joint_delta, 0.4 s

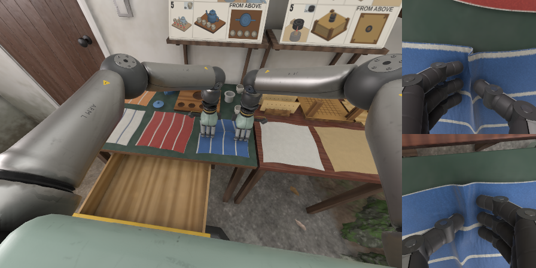R joints 102 14 -126 75 -62 21 -28, 606 -126 796, -3 -1 -100, -100 -1 3, 15, tips 0 -15 142, 23 18 145, 0 18 145, -23 18 145. L joints 96 3 -116 64 -70 17 -27, 605 33 796, -3 0 -100, 100 1 -3, 12, tips 0 15 143, 23 -16 145, 0 -15 145, -23 -15 145. Torso joints 656. Base. Camera 128 9 1376, 62 8 -78, 13 -99 0

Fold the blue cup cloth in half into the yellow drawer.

R497499499498502498500519t500487504i500507502m500507501r500507502 L497500499499504498499523t500513503i500490502m500489502r500490502 B500500500
